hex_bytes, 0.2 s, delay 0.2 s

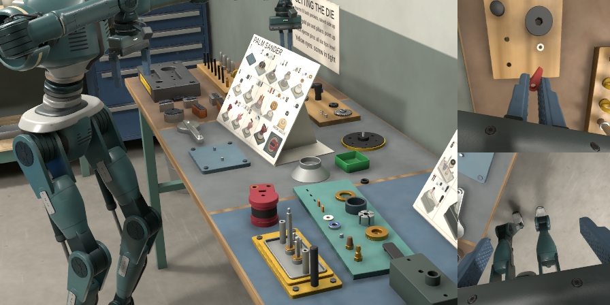R -294 569 1909, 0 100 0, -54 0 -84, 110. L 163 696 2560, 0 99 -15, -100 0 -5, 13. Base. Camera 832, -2 39 92, 100 6 0

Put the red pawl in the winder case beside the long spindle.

8008008008008008000008008008007FF8027F4FFC800800800
